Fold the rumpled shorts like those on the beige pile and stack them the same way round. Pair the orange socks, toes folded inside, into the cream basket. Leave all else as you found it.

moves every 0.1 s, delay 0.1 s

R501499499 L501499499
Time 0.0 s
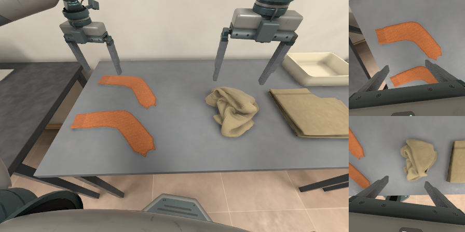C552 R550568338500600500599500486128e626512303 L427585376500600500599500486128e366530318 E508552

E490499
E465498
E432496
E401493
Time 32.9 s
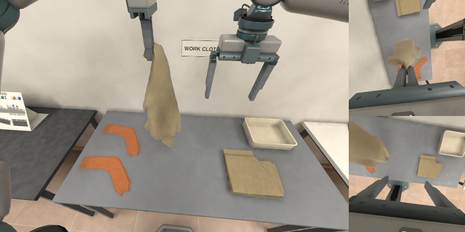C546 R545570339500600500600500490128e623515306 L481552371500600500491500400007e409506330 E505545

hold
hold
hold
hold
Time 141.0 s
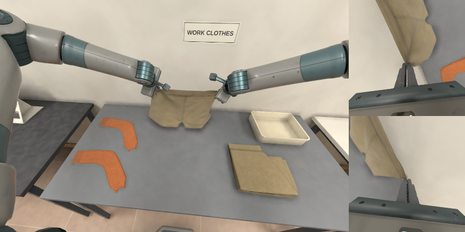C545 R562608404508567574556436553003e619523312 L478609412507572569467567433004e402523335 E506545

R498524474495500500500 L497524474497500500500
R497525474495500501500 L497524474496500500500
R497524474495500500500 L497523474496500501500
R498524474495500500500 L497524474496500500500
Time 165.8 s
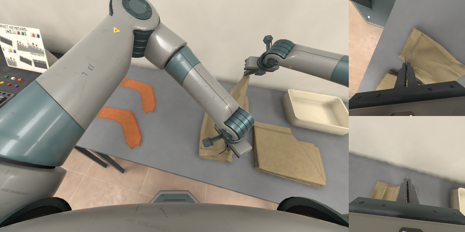C555 R602624409508580560599500487003e645557300 L560642308528595513457500590004e477534336 E500554

R522527493500500500500 L514515495505516501500e505536501
R521528494e504508493 L513516495505516501500e504536502
R518529495499501500500e502508495 L510516496505515501500e502536500
R515529495 L509516496505515501500e500536500
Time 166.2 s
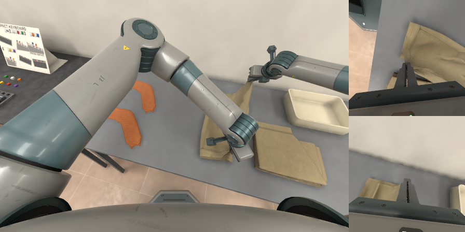C555 R610634407508580559599500487003e648560296 L565647306529595513476495597004e479546336 E500554

R512529495 L507516497504514501500e500533499
R511528496 L506516497504514501500e501527498
R509528496 L505515498504513501500e500525498
R507527497 L504515497504513501500e501525497
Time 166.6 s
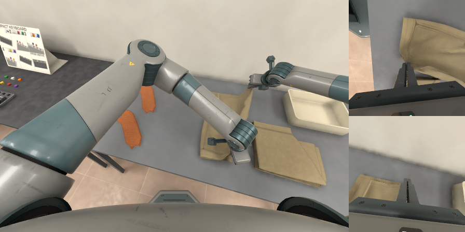C555 R615645405508580559599500486003e648564294 L568653305530595512493490599004e479558336 E500554

R504526497499500500500 L503514497504512501500e502519497
R503525498 L501514498504511501500e504511497
R501523498 L501513499504511501500e505507497
R501522498 L500512499503510501500
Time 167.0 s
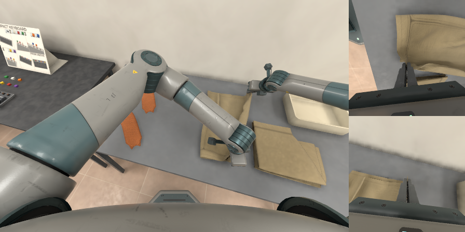C555 R617654405508581558599500486003e648568295 L569659305530595513507485599004e480564335 E500554

R500514499 L500507499502507501500
R499506499
R499501499500501500500
hold
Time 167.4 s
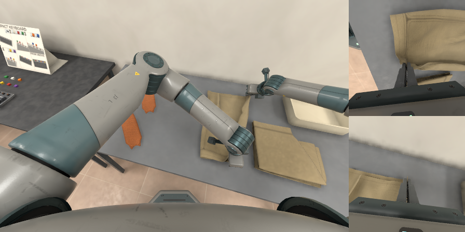C555 R617659405508581558599500486003e646570295 L570661305530595512515483597004e481565335 E500554

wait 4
L498499499
R499498499
hold
hold
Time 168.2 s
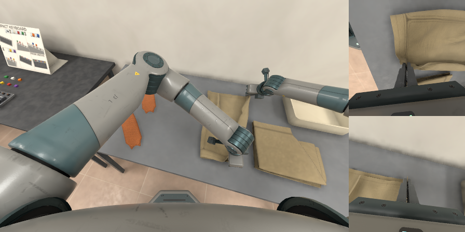C555 R617659405509581558599500485003e646571296 L569661305530595512515483597004e481565335 E500554

hold
R493486500 L494492500499496499500
R486473502 L489484502498492499500
R480464503 L485477503498490499500
R478461504 L484475502497489499500
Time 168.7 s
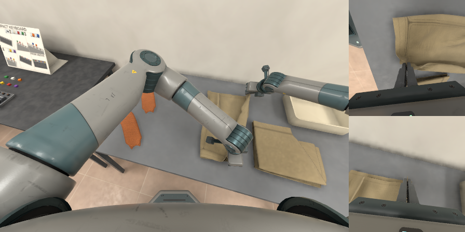C555 R615654405509581558599500485003e646569296 L567658306530595513509484598004e479564335 E500554

R478462503 L484475502497489499500
R479461504 L484476502496489499500
R478462503 L484476503497489499500
R478461504 L484476503497488499500
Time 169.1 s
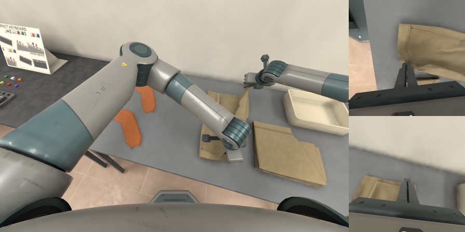C555 R608641407509581558599500485003e646565298 L562650307530595513496488599004e473560338 E500554

R477462503 L484476502497488499500
R476463504 L483477502497489499500
R474465505501500500500e490484515 L482479503497489499500
R472467505e489486515 L481482503497489499500
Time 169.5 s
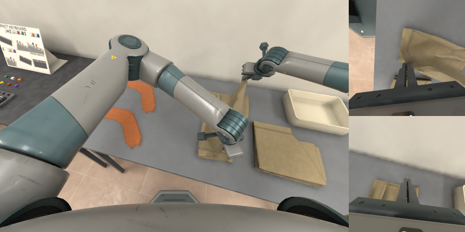C555 R600629409509581558599500485003e644560301 L557642308529595514482491598004e468556340 E500554

R471468506 L480484503497490500500
R470469506 L480485504497490500500
R469470506 L480485504497490500500
R468469506 L480485504497489500500
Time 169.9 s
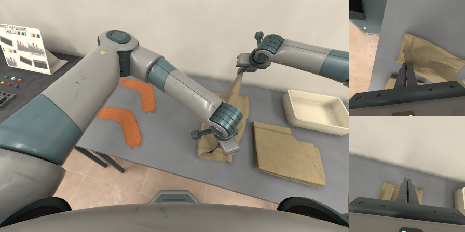C555 R590619411509581558599500485003e640556306 L551637310528595514470495595004e462553342 E500554

R468469506 L479485503497490500500e478498504
R468470506 L479486503497490499500e478499503
R467472507 L479487503497490499500
R467475507 L479489504497490500500
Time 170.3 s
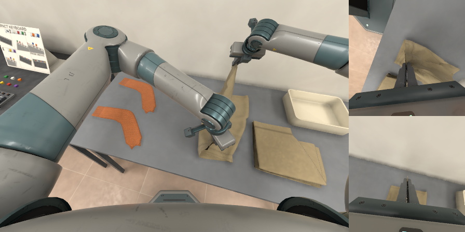C555 R580608413509581558599500485003e635552313 L544632311527595514458499591004e454551343 E500554

R466481507 L479492504498490500500
R465488507 L479496504498491500500
R464494508e474494520 L478499504498491500500
R463497508e473496520 L478500504498491500500
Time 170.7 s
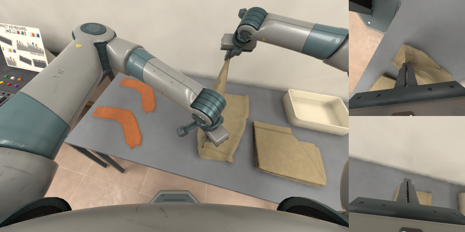C555 R568603416509581558599500485003e627549320 L537629313526596514448501585004e448550343 E500554

R462499508 L477501504498491500500
R462501507 L478502503498491500500
R463503507 L478504504498491501500
R464504508 L479505504498491501500
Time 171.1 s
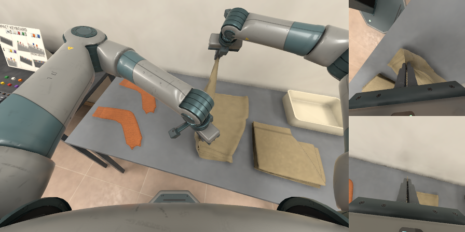C555 R556604419509581558599500485003e618549326 L530632315524596515439503579004e441552344 E500554

R469506507 L482507503498490500500
R477508505 L486508502498489500500
R491506501 L495507500499494500500
R504504498 L505504497500500500500
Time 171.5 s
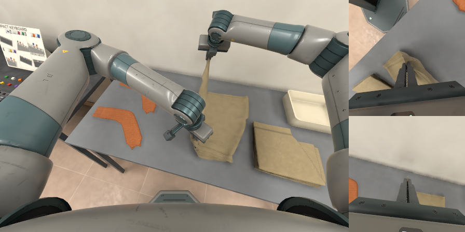C555 R546607422509581558599500485003e609550331 L524634316522596515430505571004e436554343 E500554

R517502495 L514502494501505500500
R524503493 L519502493501507500500
R528507492 L521505493501508500500
R528513492 L520508493502509500500
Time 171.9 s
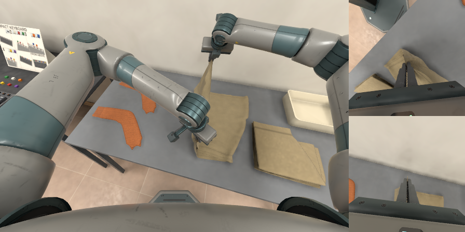C555 R552609421509581558599500485003e612551330 L529635315523596515434504575004e439555343 E500554

R527519493 L518512494502510500500
R527523493 L517515494502511500500
R527526492 L517516495502511500500
R527527492 L517517494503511500500
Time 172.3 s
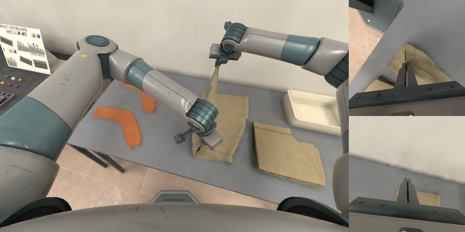C555 R562616418509581558599500485003e620554325 L536640314525596514443502582004e446557343 E500554

R527527492 L517517495503511500500
R527527492 L517516494503511500500
R528526492 L516516495502511500500
R528527492 L517515494502511500500
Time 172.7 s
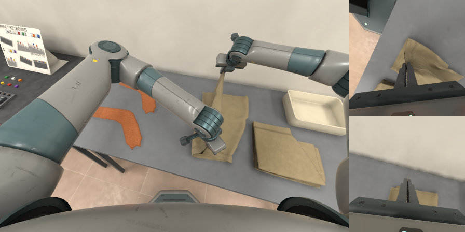C555 R571626416509581558599500485003e626559320 L542646312526596514454499589004e452561342 E500554

R528527492 L517516494503511500500
R529528491 L518515494503511500500e516511497
R529527492 L518515494503510500500e517512496
R529527491 L518515494503510500500
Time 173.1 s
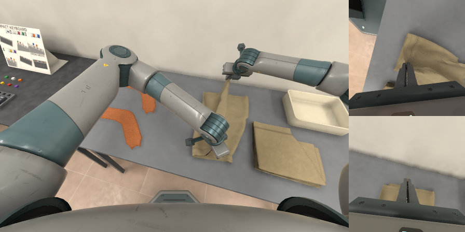C555 R581635414509581558599500485003e632563314 L548651311527595514467496594004e458563341 E500554

R529525492 L517514495503511500500
R528525492 L517513494503511500500
R527524492 L516512495503511501500
R526521492 L516510494503511501500
